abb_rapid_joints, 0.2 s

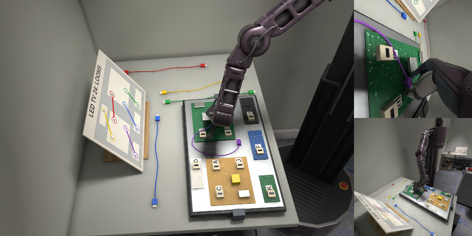R joints 54 37 -124 45 91 -70 121, 323 -402 63, -41 21 -89, -36 -93 -5, 16, tips 12 19 104, 13 60 105, 6 36 61, -8 34 53, -17 33 48. Torso joints 926. Base. Camera 1019 -71 1040, -50 -38 -78, -55 83 -6
MoveAbsJ [54.0,36.7,-123.8,44.5,90.7,-70.4,120.6], vmax, fine, tool0;
g_MoveTo 16.3;
Set_thumb [12.3,19.0,104.2];
Set_index [13.0,59.8,105.2];
Set_middle [5.6,36.0,61.4];
Set_ring [-8.3,34.0,53.2];
Set_little [-17.4,32.6,48.3];
Set_torso [926.3];
Set_base [0.0,0.0,0.0];

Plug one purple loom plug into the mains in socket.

MoveAbsJ [53.9,36.0,-123.3,42.5,91.1,-70.8,119.1], vmax, fine, tool0;
g_MoveTo 16.6;
Set_thumb [12.3,19.2,104.3];
Set_index [12.9,59.3,105.3];
Set_middle [5.6,36.1,61.7];
Set_ring [-8.3,34.1,54.3];
Set_little [-17.6,32.6,49.9];
